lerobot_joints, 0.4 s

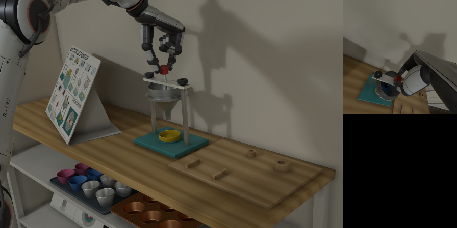R joints -48 30 60 -44 71 24, 605 511 256, 1 1 -100, 98 19 1, 10, tips 21 44 176, 22 85 178, 9 64 89, -14 61 79, -31 59 72. Torso joints 490. Camera 171 -675 539, 33 88 -33, 92 -37 -8
{"j1.pos": -47.9, "j2.pos": 29.7, "j3.pos": 60.4, "j4.pos": -44.1, "j5.pos": 71.2, "j6.pos": 24.1, "grip.pos": 7, "thumb_x.pos": 21.5, "thumb_y.pos": 43.8, "thumb_z.pos": 175.9, "index_x.pos": 22.1, "index_y.pos": 85.5, "index_z.pos": 177.5, "middle_x.pos": 9.3, "middle_y.pos": 64.0, "middle_z.pos": 89.2, "ring_x.pos": -14.3, "ring_y.pos": 61.1, "ring_z.pos": 79.4, "little_x.pos": -31.3, "little_y.pos": 59.3, "little_z.pos": 72.3, "t1.pos": 489.9}

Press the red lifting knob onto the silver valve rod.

{"j1.pos": -47.9, "j2.pos": 29.8, "j3.pos": 60.6, "j4.pos": -44.1, "j5.pos": 70.8, "j6.pos": 24.4, "grip.pos": 0, "thumb_x.pos": 24.5, "thumb_y.pos": 74.1, "thumb_z.pos": 165.3, "index_x.pos": 27.3, "index_y.pos": 56.2, "index_z.pos": 165.9, "middle_x.pos": 9.2, "middle_y.pos": 64.2, "middle_z.pos": 89.3, "ring_x.pos": -14.5, "ring_y.pos": 61.5, "ring_z.pos": 78.8, "little_x.pos": -30.8, "little_y.pos": 59.3, "little_z.pos": 72.5, "t1.pos": 489.9}
